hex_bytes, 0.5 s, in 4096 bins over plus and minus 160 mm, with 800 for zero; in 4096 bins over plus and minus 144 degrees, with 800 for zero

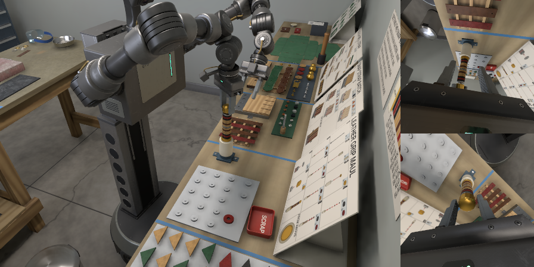R 81 559 901, 0 100 0, -48 0 88, 43. L 168 586 1038, -35 77 -54, 84 0 -54, 50. Base. Camera 787, -2 60 80, 100 3 0

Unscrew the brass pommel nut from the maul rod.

8068058018018007E2C968008008008008008008AA800800800
